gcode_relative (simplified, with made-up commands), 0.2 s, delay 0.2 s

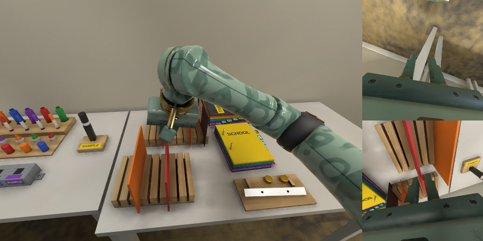R 491 -47 1044, 29 16 -94, 8 98 20, 17. L 294 149 662, 19 -22 -96, 8 97 -21, 28. Base. Head -12 37. Camera 171 -18 1336, 78 -17 -60, -21 -98 0

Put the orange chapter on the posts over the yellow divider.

T1 G91 G1 X-0.6 Y27.3 Z-2.1 A-4.1 B-2.3 C-1.5 S16.6
